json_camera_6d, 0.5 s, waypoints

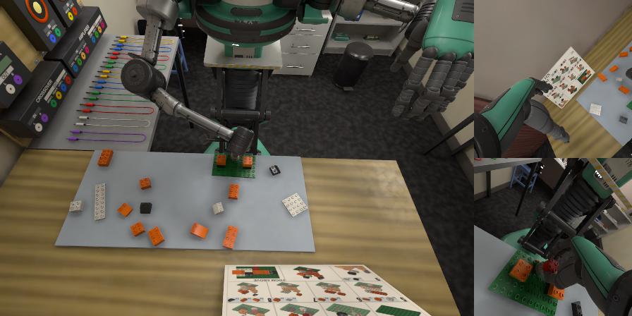R -4 -30 809, -3 53 85, 6 -84 53, 25, tips 15 26 124, 24 65 125, 6 67 125, -10 43 56, -22 41 51. L 280 -124 385, -3 53 85, 28 -81 51, 96, tips 15 12 123, 21 -106 124, 4 -106 125, -13 -107 122, -28 -104 102. Base. Camera 739, 3 -53 -85
{"right": {"position": [-0.004, -0.030, 0.809], "rotation": [-0.998, -0.063, 0.008, 0.058, -0.845, 0.532], "gripper": 0.025, "thumb": [0.015, 0.026, 0.124], "index": [0.024, 0.065, 0.125], "middle": [0.006, 0.067, 0.125], "ring": [-0.010, 0.043, 0.056], "little": [-0.022, 0.041, 0.051]}, "left": {"position": [0.280, -0.124, 0.385], "rotation": [-0.960, -0.254, 0.121, 0.279, -0.812, 0.512], "gripper": 0.096, "thumb": [0.015, 0.012, 0.123], "index": [0.021, -0.106, 0.124], "middle": [0.004, -0.106, 0.125], "ring": [-0.013, -0.107, 0.122], "little": [-0.028, -0.104, 0.102]}, "base": [0.000, 0.000, 0.000]}

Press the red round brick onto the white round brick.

{"right": {"position": [-0.003, -0.029, 0.812], "rotation": [-0.998, -0.064, 0.011, 0.060, -0.844, 0.532], "gripper": 0.010, "thumb": [0.016, 0.037, 0.122], "index": [0.024, 0.062, 0.124], "middle": [0.006, 0.062, 0.124], "ring": [-0.010, 0.043, 0.056], "little": [-0.021, 0.041, 0.052]}, "left": {"position": [0.280, -0.124, 0.384], "rotation": [-0.960, -0.254, 0.121, 0.280, -0.812, 0.512], "gripper": 0.096, "thumb": [0.015, 0.012, 0.123], "index": [0.021, -0.106, 0.124], "middle": [0.004, -0.106, 0.125], "ring": [-0.013, -0.107, 0.122], "little": [-0.028, -0.104, 0.102]}, "base": [0.000, 0.000, 0.000]}
